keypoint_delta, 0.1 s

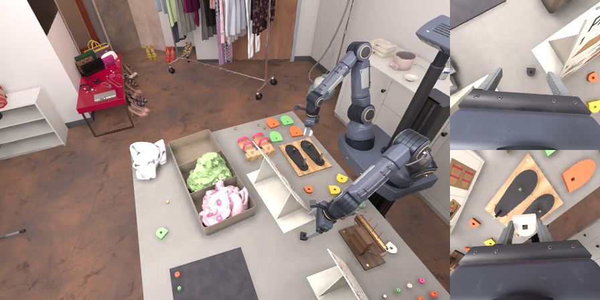R 413 1034 1137, 0 100 0, 36 0 93, 46. L 301 1052 559, -40 91 12, 28 0 96, 96. Base. Camera 1241, -5 71 70, 100 7 0

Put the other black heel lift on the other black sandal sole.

R500500500503500509496500491 L500550502499500500500500500
